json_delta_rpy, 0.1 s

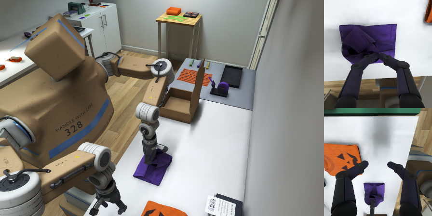R 332 -188 151, 0 0 -100, -100 -2 0, 45, tips 0 -31 146, 0 31 146. L 342 100 90, 0 0 -100, 3 -100 0, 0, tips 0 9 146, 0 -6 148. Base. Camera 650 -444 947, -32 69 -64, 91 42 0

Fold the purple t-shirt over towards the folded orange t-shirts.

{"left": {"position": {"x": 0.0, "y": -3.1, "z": -4.6}}}
